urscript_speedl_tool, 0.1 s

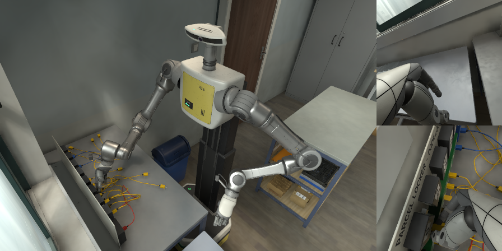R -417 1004 746, 1 68 -73, -49 64 59, 4, tips 16 36 134, 17 64 136, 7 49 68, -11 47 60. L 182 1028 612, -17 98 5, 30 0 95, 18, tips 15 -27 135, 16 -75 136, 7 -47 80, -11 -43 72. Base. Camera 1146, 3 61 79, 100 -4 0

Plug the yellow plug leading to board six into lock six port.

speedl(in_tool([0.010, -0.004, 0.007, 0.00, 0.00, 0.00]), a=5) # right
rq_move(255) # right
set_thumb([0.005, 0.020, -0.020]) # right
set_index([0.006, -0.021, -0.020]) # right
set_middle([0.000, 0.000, 0.000]) # right
set_ring([0.000, 0.000, 0.000]) # right
speedl(in_tool([0.000, 0.000, 0.000, 0.00, 0.00, 0.00]), a=5) # left
rq_move(211) # left
set_thumb([0.000, 0.000, 0.000]) # left
set_index([0.000, 0.000, 0.000]) # left
set_middle([0.000, 0.000, 0.000]) # left
set_ring([0.000, 0.000, 0.000]) # left
set_base([0.000, 0.000, 0.00])
